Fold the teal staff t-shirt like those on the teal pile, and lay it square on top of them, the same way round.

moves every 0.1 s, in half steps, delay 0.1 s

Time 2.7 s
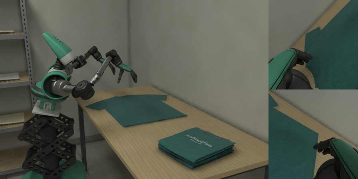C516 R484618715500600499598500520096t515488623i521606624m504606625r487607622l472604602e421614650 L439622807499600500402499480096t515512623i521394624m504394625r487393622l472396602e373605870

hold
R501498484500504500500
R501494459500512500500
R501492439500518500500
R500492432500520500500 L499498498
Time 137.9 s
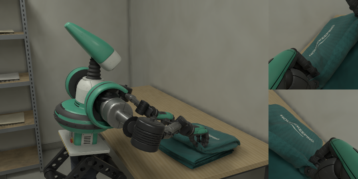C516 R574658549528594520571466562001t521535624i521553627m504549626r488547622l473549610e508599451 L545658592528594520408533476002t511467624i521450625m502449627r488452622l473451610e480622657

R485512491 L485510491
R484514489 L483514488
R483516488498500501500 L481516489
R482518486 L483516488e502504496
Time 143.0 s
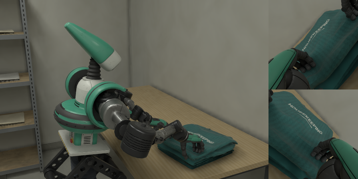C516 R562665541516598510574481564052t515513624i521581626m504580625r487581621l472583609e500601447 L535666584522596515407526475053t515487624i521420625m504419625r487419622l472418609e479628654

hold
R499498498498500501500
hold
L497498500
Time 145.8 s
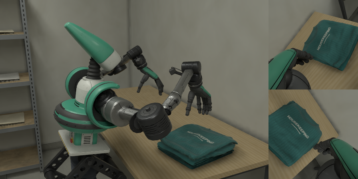C516 R563608532486598484566521572096t515488623i521605624m504606625r487607622l472605602e515588456 L516601597483599499402483494096t515512623i521394624m504394625r487393622l472396602e469578671

R501460494495498504500e515482513 L483458511501504507500e483470501
R499466496495498504500 L485464509499504506500e481470502
R499478498497498502500 L489476506500502503500e484476502
R499494498 L494494502e493490501
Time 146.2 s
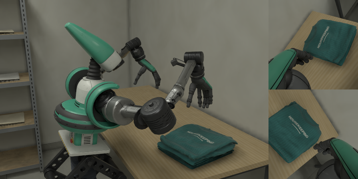C516 R563601530483597481564525573096t515488623i521605624m504606625r487607622l472605602e517584458 L512593599480598499402480497096t515512623i521394624m504394625r487393622l472396602e466572672

L500498500
hold
hold
hold
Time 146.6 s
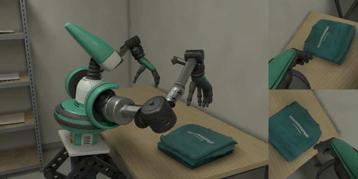C516 R564600530483597480564526573096t515488623i521605624m504606625r487607622l472605602e517585458 L512593599479598499402479497096t515512623i521394624m504394625r487393622l472396602e465572672

hold
hold
hold
hold
L500500500
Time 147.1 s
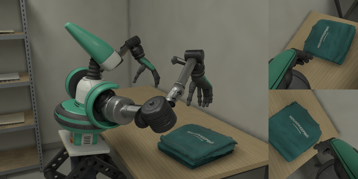C516 R563600530483597480564526573096t515488623i521605624m504606625r487607622l472605602e517585458 L512593599479598499402479497096t515512623i521394624m504394625r487393622l472396602e465572672

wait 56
R512506503502502499500t500511502i500495501m500495500r500496500l500497502 L510508510500498500500t500489502i500509501m500505500r500505500l500503502
R523514507503504498500t500516502i500490501m500490500r500490500l500493504 L520518520500494497500t500484502i500514501m500510500r500510500l500507504
R532522508503504498500t500509501i500489500m500488500r500488500l500491505 L526524528500492497500t500490501i500514501m500512500r500511500l501509504
R532524508502504496500t500505500i500492499m500489500r500488500l500491504 L528526529500492497500t500495500i500505500m500512500r500511500l501509504
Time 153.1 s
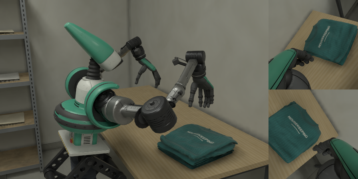C516 R566602531484597482565524572082t515500625i521596627m504598625r487599622l472600605e518585459 L515595602480598499402480494082t515500625i521406625m504401625r487401622l472401605e465574673

R533524507502504496500t500504500i500499499m500495500r500495500l500497502 L532528531502490496500t500497500i500503500m500505500r500504500l500502501
R536526507505504496500t500502500i501500500m500499500r500496500l500497501 L533532533501490494500i500501500m500499500r500504500l500503501
R540532509506504495500t500508500i500496500m500498500 L537536535501488494500t500492500i500504500m501500500
R546536510505506494500t500501500i500497500 L541540539502488493500t500499500i500501500m500503500r500501500l500501500
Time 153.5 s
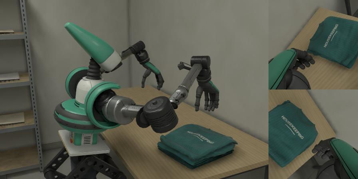C516 R574608533485598485568521571073t515503624i521592625m504591625r487590622l472591609e519586460 L521602608483598498402483488072t515496624i521410625m504408625r487409622l473407608e463579676

R547538512505506494500t500505500i500497500 L545544541502486493500t500496500i500502500m500503500r500501500l500501500
R550542512505506494500t500498500i500501500 L546548543501486492500t500503500i500499500l500502501
R551546514505506494500i500501500 L549554543501484492500t500502500
R554550514508508494500t500497500 L550556545501484492500l500502501e493522508
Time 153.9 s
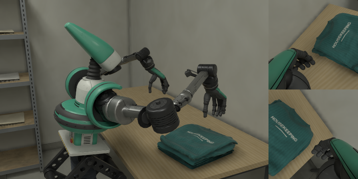C516 R584617536489599489571516568068t515507625i521589625m504589625r487589622l473589609e522587462 L531611617488599497403488478068t515494625i521412625m504410625r487410622l473409608e462584678

R554552514508508494500 L552560543501484492500l500499500
R551552514507508492500 L552560543503484490500
R549554515507508492500i500499500 L552562541504484492500
R549554515507508492500e517500515 L549562538502484493500
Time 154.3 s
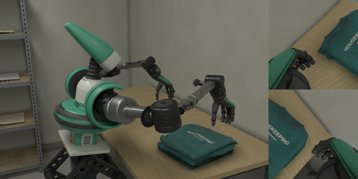C516 R595627539493600494576510565070t515505625i521590625m504589625r487589622l473589609e525589464 L542624626494600498406493467069t515495624i521411625m504410625r488410622l473409608e462590678

R545554513505506494500 L547562534502486496500
R543550512504506495500 L546560533502486496500
R539548511504506495500 L541558529504488495500
R536546510504506495500 L538554526504488495500e512518493
